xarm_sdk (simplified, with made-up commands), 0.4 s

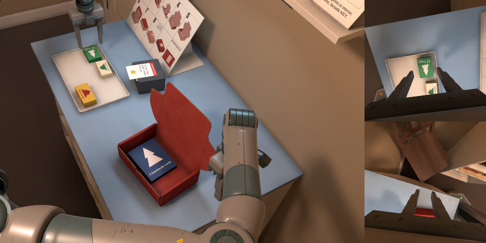R 595 -401 964, -9 -13 -99, -100 5 8, 39. L 722 490 840, 0 -1 -100, 97 -23 0, 78. Base. Camera 106 -643 1900, 47 42 -78, 74 -67 8
right.set_servo_cartesian([594.5, -401.0, 963.9, 175.2, -8.0, -92.2])
right.set_gripper_position(262)
left.set_servo_cartesian([721.8, 489.5, 839.6, -179.9, 0.6, 76.5])
left.set_gripper_position(517)
base.move(0.0, 0.0, 0.0)

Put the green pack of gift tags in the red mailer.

right.set_servo_cartesian([594.6, -401.2, 963.6, 175.1, -8.0, -92.2])
left.set_servo_cartesian([722.2, 490.9, 837.2, -180.1, 0.2, 76.5])
base.move(0.0, -0.1, 0.0)
